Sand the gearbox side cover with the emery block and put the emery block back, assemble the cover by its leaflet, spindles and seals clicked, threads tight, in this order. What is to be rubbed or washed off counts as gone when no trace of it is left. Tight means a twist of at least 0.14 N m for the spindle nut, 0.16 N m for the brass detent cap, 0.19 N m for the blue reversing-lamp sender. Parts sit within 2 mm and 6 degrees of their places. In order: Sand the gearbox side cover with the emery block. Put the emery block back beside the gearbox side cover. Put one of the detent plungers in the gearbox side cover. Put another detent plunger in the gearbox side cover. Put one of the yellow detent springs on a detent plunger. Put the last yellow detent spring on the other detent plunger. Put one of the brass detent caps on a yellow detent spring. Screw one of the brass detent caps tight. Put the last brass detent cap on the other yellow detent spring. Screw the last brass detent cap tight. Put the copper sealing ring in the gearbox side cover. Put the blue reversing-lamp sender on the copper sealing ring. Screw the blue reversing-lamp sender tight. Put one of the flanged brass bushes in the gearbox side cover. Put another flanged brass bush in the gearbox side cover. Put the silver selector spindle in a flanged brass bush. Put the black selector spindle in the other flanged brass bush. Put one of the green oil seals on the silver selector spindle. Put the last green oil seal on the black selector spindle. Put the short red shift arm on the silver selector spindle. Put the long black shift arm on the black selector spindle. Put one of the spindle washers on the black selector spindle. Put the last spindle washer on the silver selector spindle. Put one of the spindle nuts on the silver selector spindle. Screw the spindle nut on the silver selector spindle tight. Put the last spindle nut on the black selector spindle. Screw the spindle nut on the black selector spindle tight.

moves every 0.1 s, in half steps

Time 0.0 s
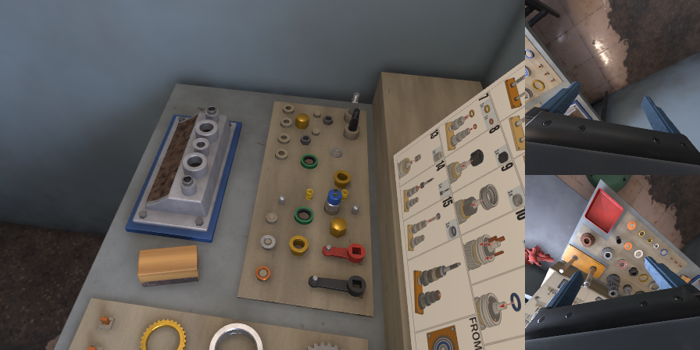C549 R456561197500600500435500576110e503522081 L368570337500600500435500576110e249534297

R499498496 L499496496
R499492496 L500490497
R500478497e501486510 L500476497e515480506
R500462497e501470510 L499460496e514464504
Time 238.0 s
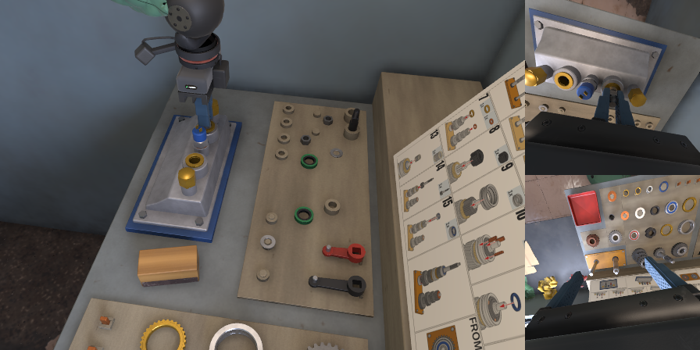C549 R477551199500600500506500600110e429512082 L476624393500600500514500599011e358539428

hold
hold
hold
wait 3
L494496500
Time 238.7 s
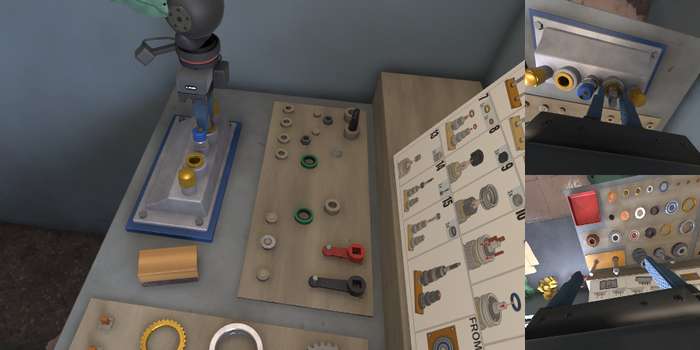C549 R477551199500600500506500600110e429512082 L476624393500600500515500599026e358539428

hold
hold
L496494498
L496490498
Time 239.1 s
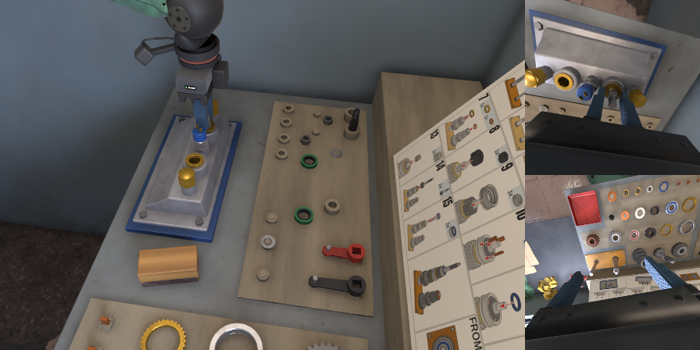C549 R477551199500600500506500600110e429512082 L476624393500600500515500599026e358538428

L496470498
L500446500
L517432504
L536432509e521626500
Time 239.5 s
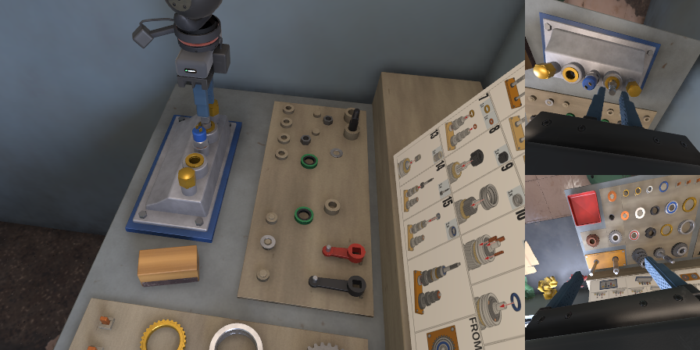C549 R477551199500600500506500600110e429512082 L478615393500600500515500599026e357537428

L546464511e538668492
L552494512e556674479
L554512512
L563512513
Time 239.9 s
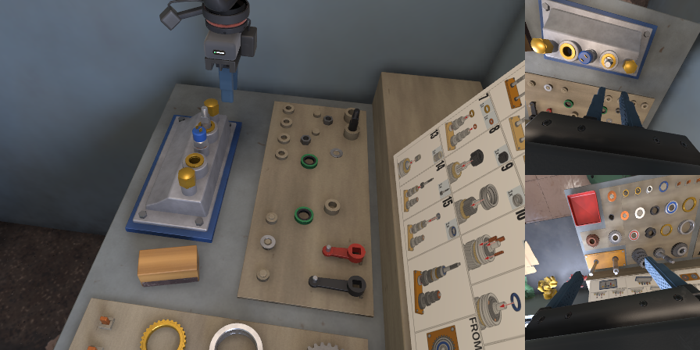C549 R477551199500600500506500600110e429511083 L489611397500600499515501599026e366565426

L581516513
L594516515
L599520516
L599520519
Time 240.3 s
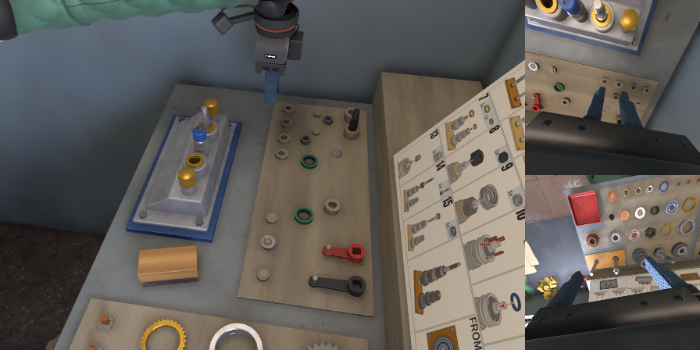C549 R477551199500600500506500600110e429511082 L506615400500600499515501599026e385585416

L598520520
L599520521
L599520521
L599520519e608498436
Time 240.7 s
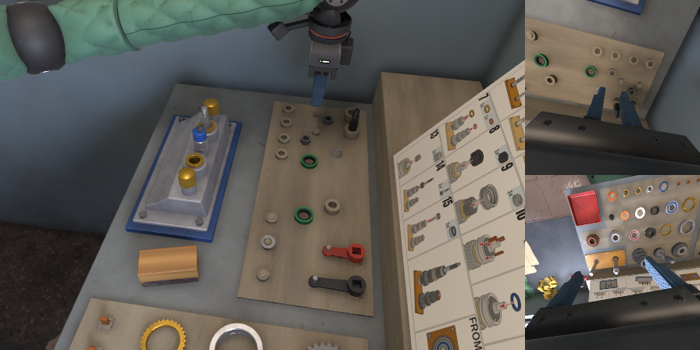C549 R477551199500600500506500600110e429511082 L530621406499600499515501599026e406591404

L595518517e605486435
L579512517e594484437
L556508511
L529504504
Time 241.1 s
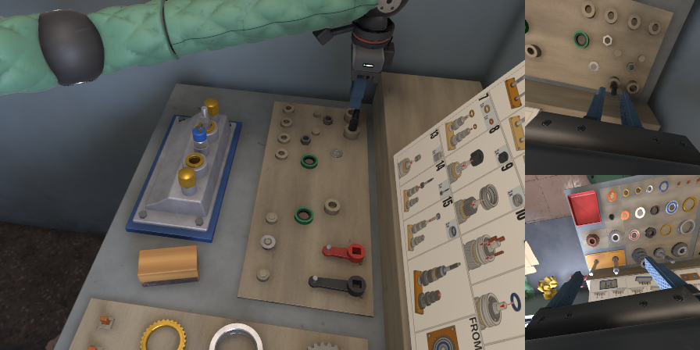C549 R477551199500600500506500600110e429511082 L548624409499600499515501599026e423587394

hold
hold
L497496500
hold
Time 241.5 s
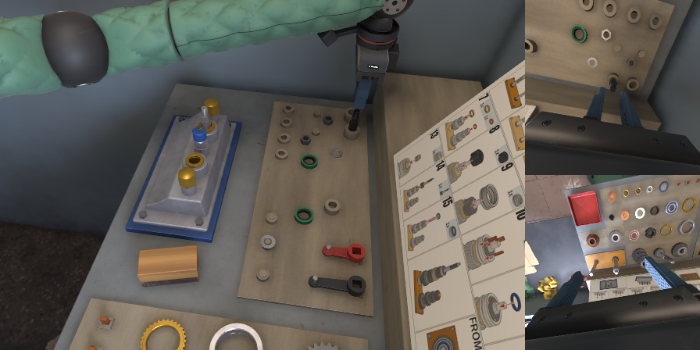C549 R477551199500600500506500600110e429511082 L549625410500600500515500599026e424587393

hold
hold
L497496497
hold
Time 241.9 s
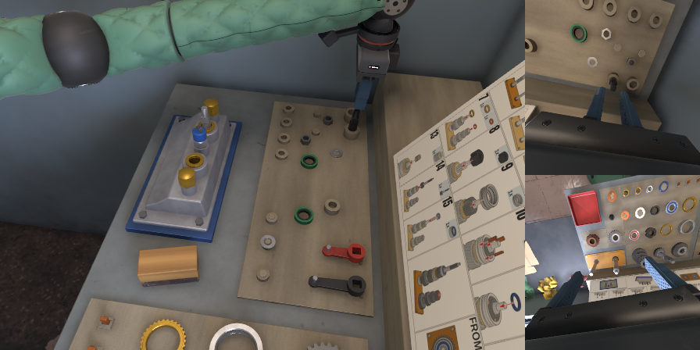C549 R477551199500600500506500600110e429511082 L549625409500600500515500599026e424587393

L497504500
L498524501
L500540500500502500500
L499540498
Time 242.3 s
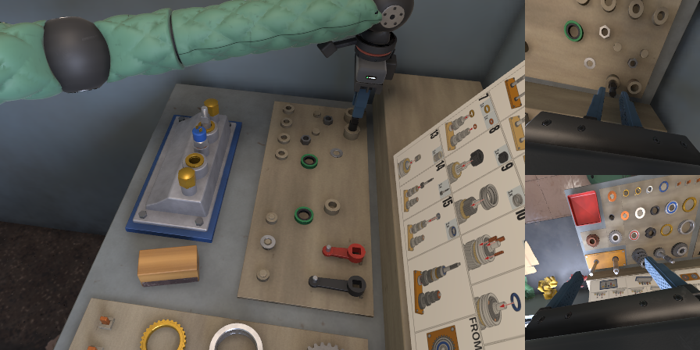C549 R477551199500600500506500600110e429511082 L550632410500600500516500599026e424589392

L497534500
L496528498
L496518498
L497506497
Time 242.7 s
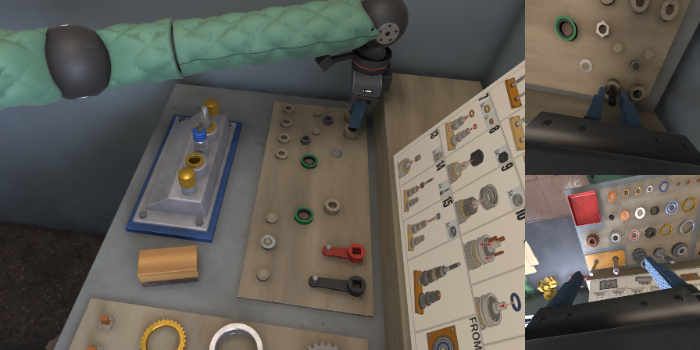C549 R477551199500600500506500600110e429511082 L550638410500600500516500599026e424592391

L497498497
hold
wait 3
L499494498
hold
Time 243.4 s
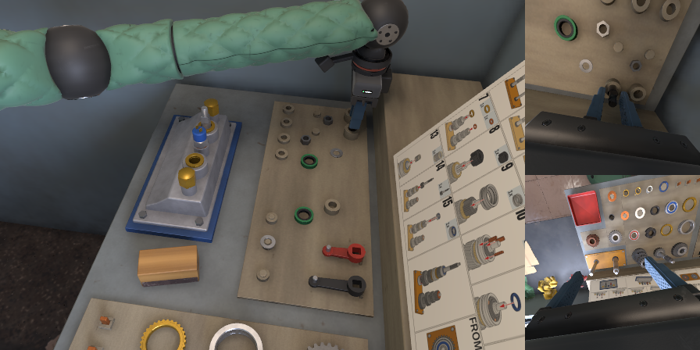C549 R477551199500600500506500600110e429511082 L550638410500600500516500599026e424592391

hold
hold
L497496497500500500474
hold
hold
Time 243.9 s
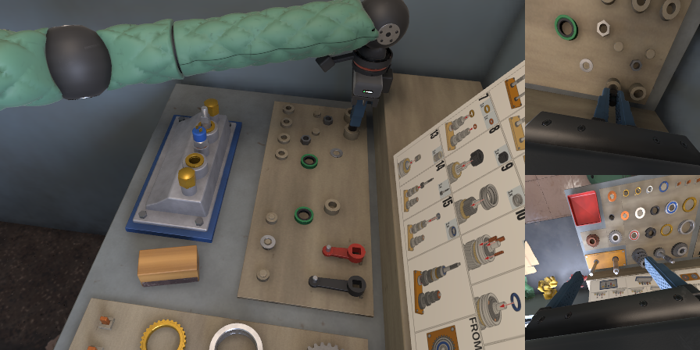C549 R477551199500600500506500600110e429511082 L550638410500600500516500599012e424592391

L497496500
L497494500
L497490500
L497482497
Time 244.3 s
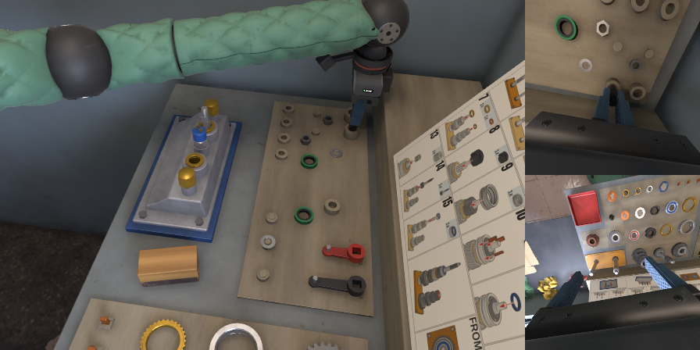C549 R477551199500600500506500600110e429511082 L550637410500600500516500599011e424592391

L497474497
L496462498
L496450498
L482446491
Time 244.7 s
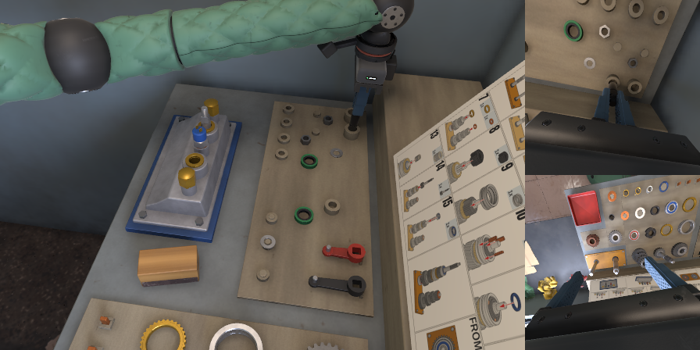C549 R477551199500600500506500600110e429511082 L550631410500600500516500599011e424589392

L454456476
L426464465
L413468458499498498500e435508544
L410464455
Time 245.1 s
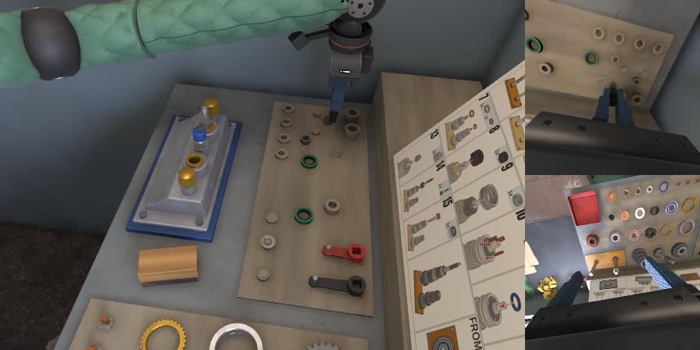C549 R477551199500600500506500600110e429511082 L534622402501600501515499599011e411590401

L410466455
L412468454
L412468454
L410466455
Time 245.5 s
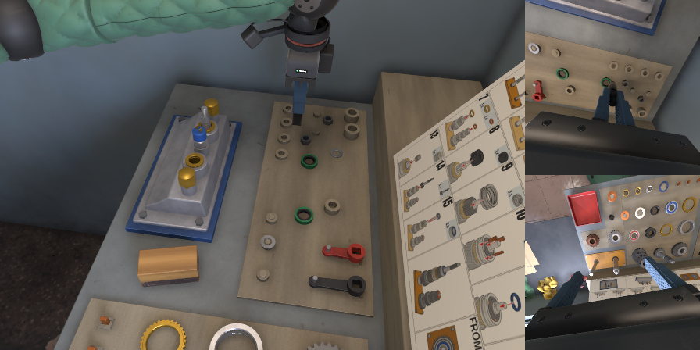C549 R477551199500600500506500600110e429511082 L516615392501600501515499599011e394588411

L409466457
L409466457
L410466455
L410466455498498501500
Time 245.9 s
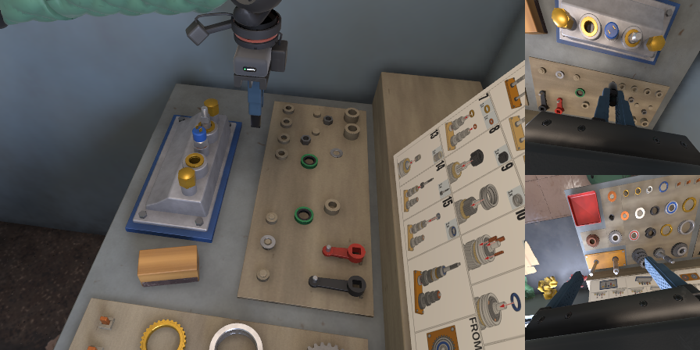C549 R477551199500600500506500600110e429511082 L497609383501600500515499599011e379580419

L410466455
L409466454
L409468454
L418488462
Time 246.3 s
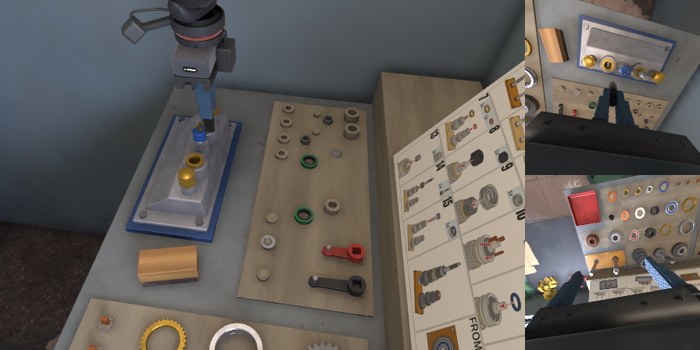C549 R477551199500600500506500600110e429511082 L480603374501600501514499599011e365562426

L445528475
L468552487
L486548496
L494526500
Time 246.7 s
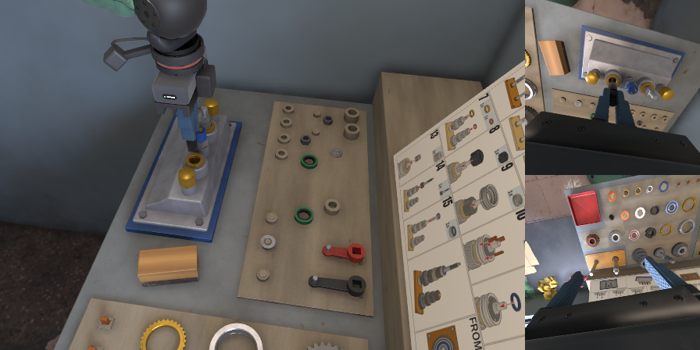C549 R477551199500600500506500600110e429511083 L473612371500600500514500599011e360549428

L496508498
L496498498500500500500
hold
hold
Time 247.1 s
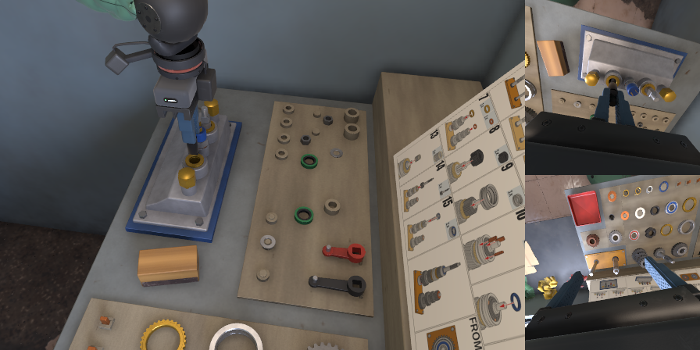C549 R477551199500600500506500600110e429511082 L473613371500600500514500599011e360550428

hold
hold
L496508498
L494520500
L494524500
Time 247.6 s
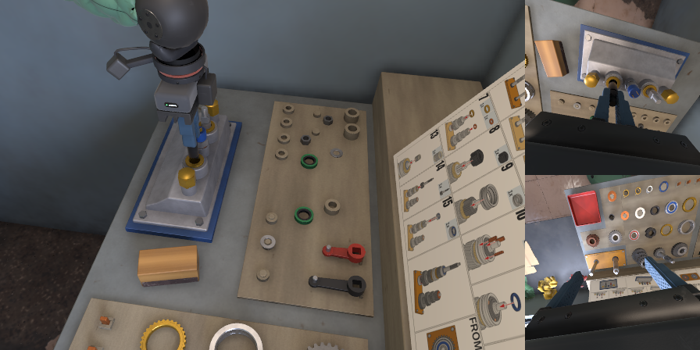C549 R477551199500600500506500600110e429511082 L473616371500600500514500599011e360551428

L496520501
L497520500
L497518500
L496518498
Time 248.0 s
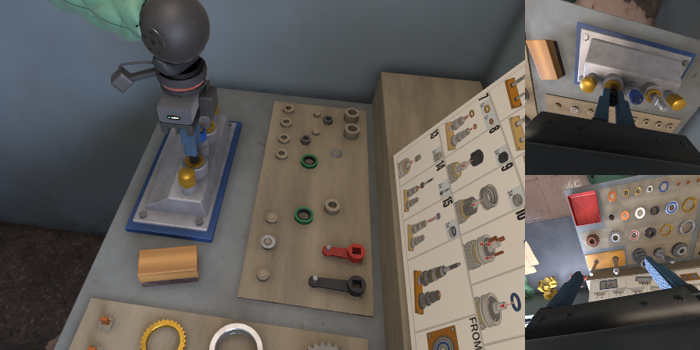C549 R477551199500600500506500600110e429511082 L473621371500600500514500599011e360553428

L496518498
L497516500
L496516498
hold
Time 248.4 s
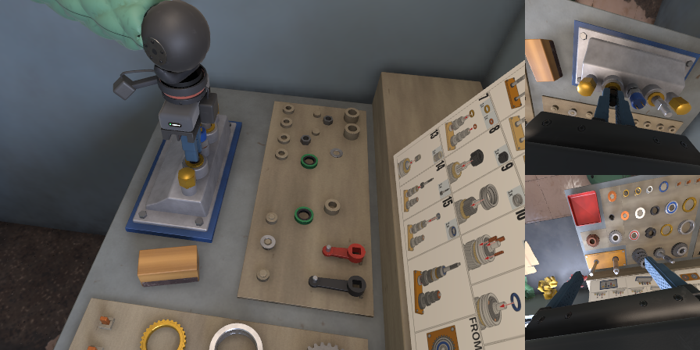C549 R477551199500600500506500600110e429511082 L473624371500600500514500599011e360555428

hold
hold
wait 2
L496508498
L496502498
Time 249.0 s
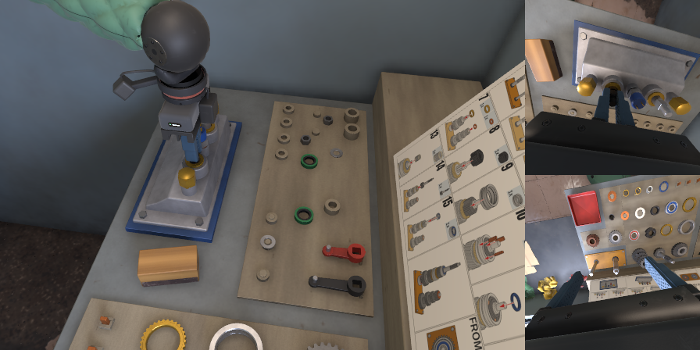C549 R477551199500600500506500600110e430511083 L473624371500600500514500599011e360555428

L496496498
L496490498
hold
hold
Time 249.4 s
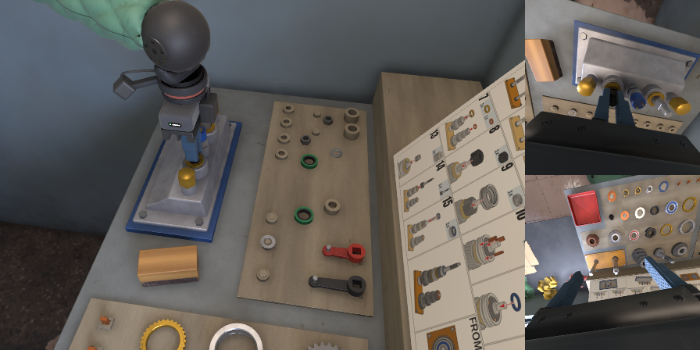C549 R477551199500600500506500600110e429511082 L473624371500600500514500599011e360554428

hold
L496492498
L496496498
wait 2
L496496498500500500510
L496496498500500500506
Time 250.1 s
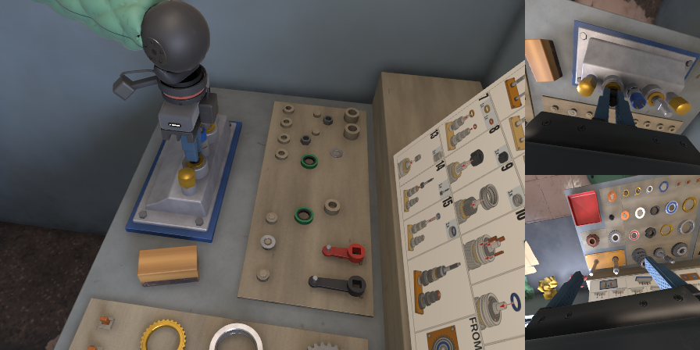C549 R477551199500600500506500600110e429511082 L473624371500600500514500599011e360554428

hold
hold
L497498500
hold
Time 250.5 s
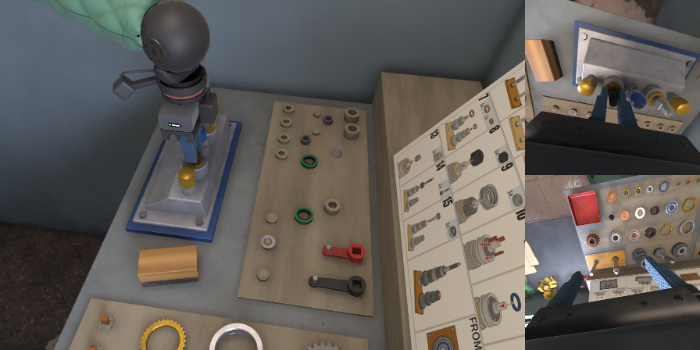C549 R477551199500600500506500600110e429511082 L473624371500600500514500599017e360554428

hold
hold
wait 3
L497472500
L497446500
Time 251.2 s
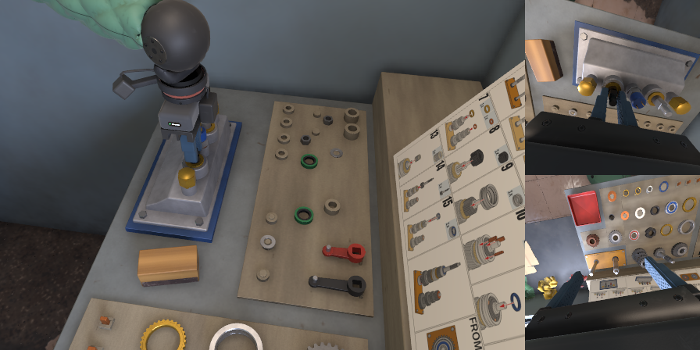C549 R477551199500600500506500600110e429511082 L473623371500600500514500599017e360554428

L503422497
L510418494500498500500
L529458488500496500500e547602481
L550504484500494500500e568638469
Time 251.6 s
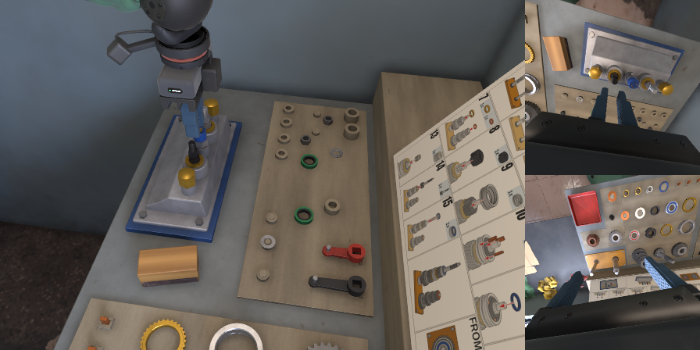C549 R477551199500600500506500600110e429511082 L475608370500600500513500599017e363559427

L563532479500494500500e577644459
L570544475500492500500
L573552472500492500500
L575554471502492499500
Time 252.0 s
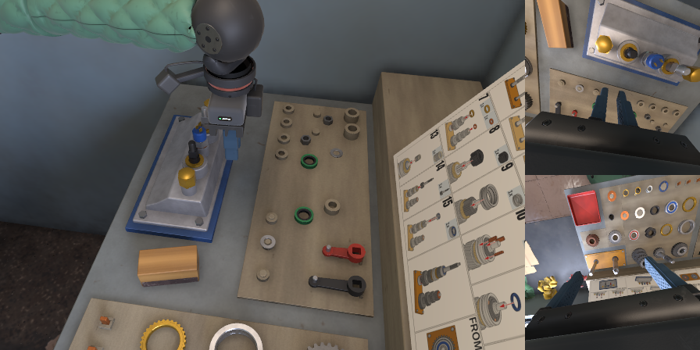C549 R477551199500600500506500600110e429511083 L490617366500600499508501600017e379585418

L578552471502492499500
L579554473502492499500
L579554476502492499500
L573552475502492499500
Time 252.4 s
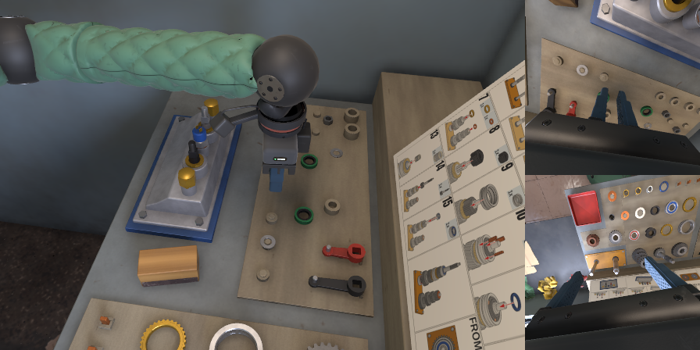C549 R477551199500600500506500600110e429511082 L507629360500600499502501600017e394599406

L563544479502494499500
L546532483502496499500
L525516492500496497500
L510506497
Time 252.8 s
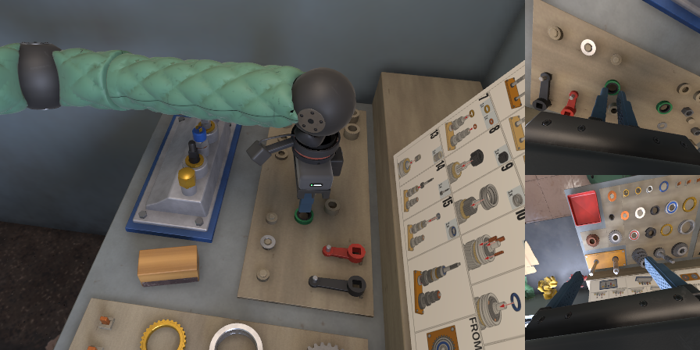C549 R477551199500600500506500600110e429511083 L520638356500600499497501600017e403605399

hold
hold
hold
hold
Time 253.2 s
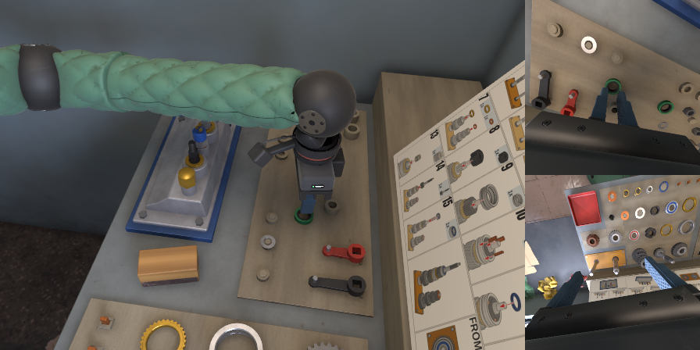C549 R477551199500600500506500600110e429511082 L521638356500600499497501600017e403605399

hold
L496496498500500500527
hold
hold
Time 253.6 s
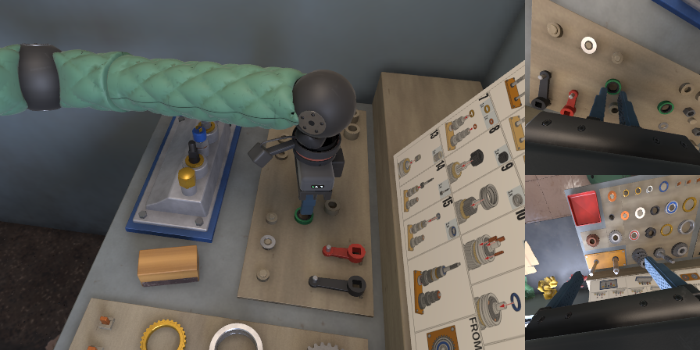C549 R477551199500600500506500600110e429511083 L521638356500600499497501600021e403605399

L499496498
hold
L499502498502494499500
L499512498502486499500
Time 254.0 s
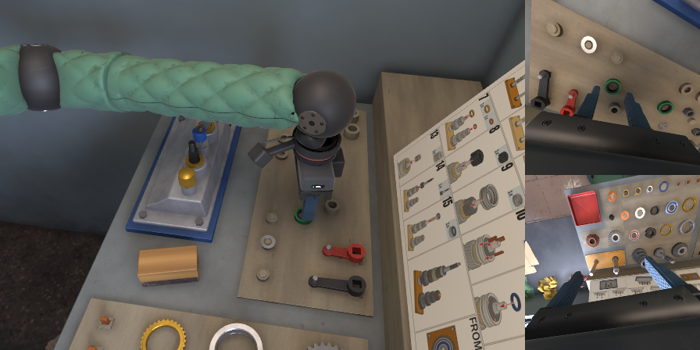C549 R477551199500600500506500600110e429511083 L521638356500600499496501600044e403605399

L497520500500480500500
L498526501500478500500
L498526501500482500500
L499526498
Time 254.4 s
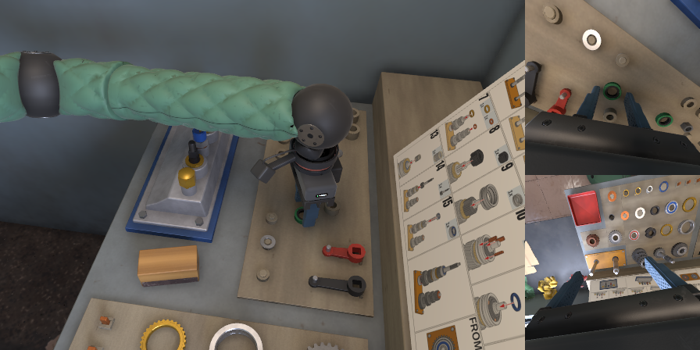C549 R477551199500600500506500600110e429511083 L521645357500600500481500598044e402608397

L497516497
hold
hold
L499496498500500500460
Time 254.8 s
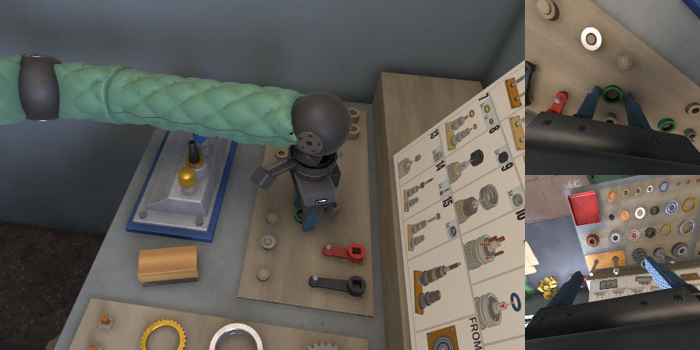C549 R477551199500600500506500600110e429511083 L521647356500600500480500598044e401609397

L499496498500500500460
L497496500500500500461
hold
hold
